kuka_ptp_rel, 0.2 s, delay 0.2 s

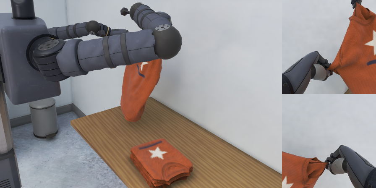R joints 110 45 -91 115 43 -59 72, 619 -90 539, 55 16 -82, 79 22 57, 0, tips 15 40 125, 21 52 126, 2 47 125, -12 47 122, -28 49 110. L joints 61 54 -56 117 31 -50 49, 626 164 408, 54 -19 -82, -77 28 -57, 0, tips 13 -39 125, 22 -51 126, 3 -49 125, -12 -47 122, -28 -49 110. Torso joints 803. Base. Camera -165 -947 769, 57 70 -43, 80 -60 6

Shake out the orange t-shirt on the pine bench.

R: PTP_REL {A1 -0.67, A2 -0.55, A3 -0.38, A4 -1.80, A5 -0.08, A6 1.20, A7 -0.61}
L: PTP_REL {A1 0.21, A2 -0.94, A3 -0.47, A4 -1.95, A5 0.35, A6 0.75, A7 -0.82}
SET_base({forward -0.7, left 0.0, turn_left 0.01})
